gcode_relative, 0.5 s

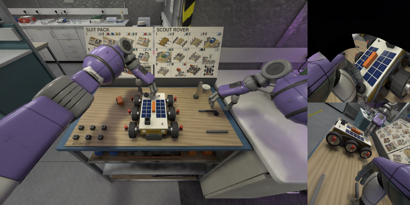R 527 -310 938, 0 1 -100, 36 93 1, 42, tips 15 19 124, 24 76 125, 6 75 125, -10 40 66. L 594 38 960, 1 0 -100, 35 94 1, 35, tips 15 -22 125, 23 -72 125, 7 -72 126, -10 -40 66. Base. Head 0 45. Camera 166 0 1323, 71 0 -70, 0 -100 0

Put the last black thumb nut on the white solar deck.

T1 G91 G1 X18.1 Y-21.0 Z-32.1 A0.2 B0.1 C17.4 S41.7
T2 G91 G1 X0.0 Y0.0 Z0.0 A0.0 B0.0 C0.0 S35.0
